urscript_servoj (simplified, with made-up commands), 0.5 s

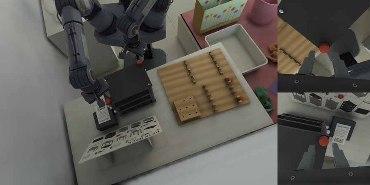R joints -30 56 -22 47 -1 84 156, 604 -50 343, 0 0 -100, 65 -76 0, 36. L joints -12 20 18 104 -25 69 -168, 395 98 344, 0 0 -100, -49 -87 0, 36. Torso joints 580. Base. Camera 853 252 1092, -34 -17 -93, -5 98 -17
right: servoj([-0.5199, 0.9736, -0.3909, 0.8289, -0.0147, 1.4712, 2.7172])
right: rq_move(172)
left: servoj([-0.2018, 0.3417, 0.3168, 1.8220, -0.4392, 1.2032, -2.9385])
left: rq_move(171)
set_torso([0.580])
set_base([0.000, 0.000, 0.0000])

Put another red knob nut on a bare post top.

right: servoj([-0.5203, 0.9749, -0.3912, 0.8026, -0.0143, 1.4977, 2.7173])
left: servoj([-0.2030, 0.3354, 0.3201, 1.8074, -0.4326, 1.2250, -2.9446])
set_base([0.001, 0.001, 0.0001])
